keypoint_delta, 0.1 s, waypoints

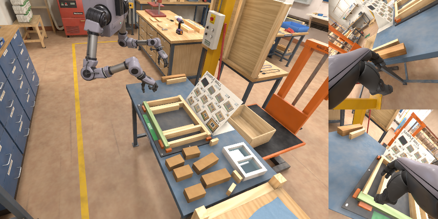R -54 734 1097, 0 100 0, 94 0 35, 59, tips 15 10 124, 24 84 125, 5 83 125, -11 40 66, -27 38 59. L 41 804 1670, 0 100 0, -77 0 64, 61, tips 15 -9 124, 24 -85 126, 5 -85 126, -11 -40 66, -27 -38 59. Base. Camera 894, 5 64 77, 100 -8 0

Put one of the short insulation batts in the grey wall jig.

R501499498503500503495500499t500500500i500500500m500500500r500500500l500500499 L501500499496500501503500495t500500500i500500500m500500500r500499500l500500500 B517476467
